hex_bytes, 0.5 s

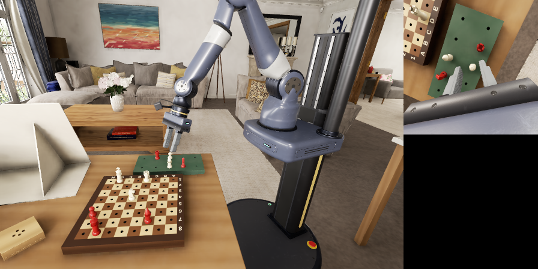R -108 334 672, -25 94 -24, -69 0 72, 36. Base. Camera 1182, 1 39 92, 100 -4 0

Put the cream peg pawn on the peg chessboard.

79E80891880A7F97ECBEB800800800
